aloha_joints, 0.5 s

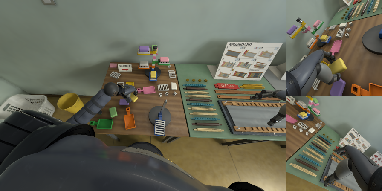R joints 43 102 -45 123 90 -48 13, 429 -401 1100, 0 0 -100, 97 25 0, 96, tips 15 -12 123, 21 106 124, 4 106 125, -13 107 122, -28 104 102. L joints -3 33 -13 124 29 -70 8, 436 210 882, 1 -3 -100, -93 36 -2, 40, tips 15 -20 124, 24 -76 125, 7 -76 125, -10 -43 56, -22 -41 51. Torso joints 770. Base. Head 18 57. Camera 116 22 1468, 51 17 -84, 31 -95 0
[-0.055, 0.582, -0.227, 2.161, 0.507, -1.230, 0.148, 0.42, 0.015, -0.020, 0.124, 0.024, -0.076, 0.125, 0.007, -0.076, 0.125, -0.010, -0.043, 0.056, -0.022, -0.041, 0.051, 0.756, 1.788, -0.780, 2.149, 1.563, -0.838, 0.223, 1.00, 0.015, -0.012, 0.123, 0.021, 0.106, 0.124, 0.004, 0.106, 0.125, -0.013, 0.107, 0.122, -0.028, 0.104, 0.102, 0.770, 0.000, 0.000, 0.000, 0.314, 1.001]

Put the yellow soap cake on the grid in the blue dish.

[-0.158, 0.708, -0.401, 2.374, 0.699, -1.172, -0.125, 0.27, 0.017, -0.042, 0.119, 0.023, -0.063, 0.123, 0.006, -0.065, 0.122, -0.010, -0.042, 0.056, -0.021, -0.040, 0.052, 0.756, 1.786, -0.780, 2.146, 1.562, -0.838, 0.221, 1.00, 0.015, -0.012, 0.123, 0.021, 0.106, 0.124, 0.004, 0.106, 0.125, -0.013, 0.107, 0.122, -0.028, 0.104, 0.102, 0.770, 0.000, 0.000, 0.000, 0.314, 1.001]
